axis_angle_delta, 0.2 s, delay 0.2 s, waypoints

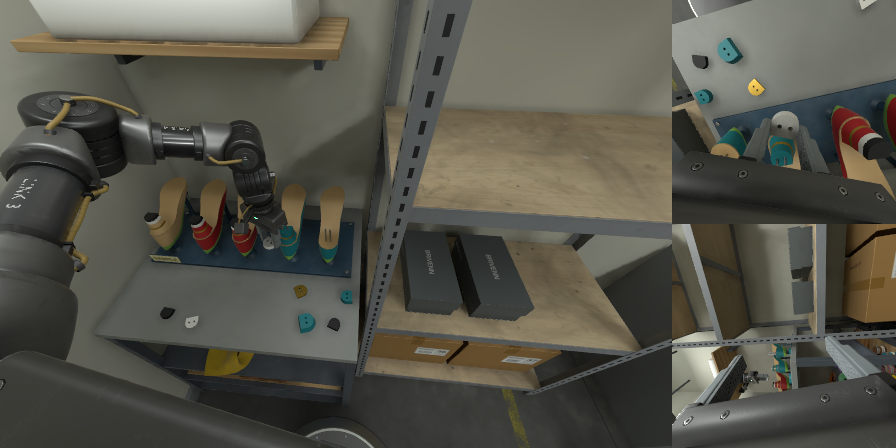R 75 -216 -25, 99 9 10, 11 -11 -99, 110. L 529 301 200, 0 0 -100, 31 95 0, 36. Base. Camera 128 18 749, 67 16 -73, 23 -97 0

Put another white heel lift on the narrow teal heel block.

right position: 0.1 0.1 0.0; rotation: -0.03 0.08 -1.00 0.5
left position: 7.5 -1.3 0.4; rotation: 0.00 -0.01 1.00 25.4; gripper: 3.2
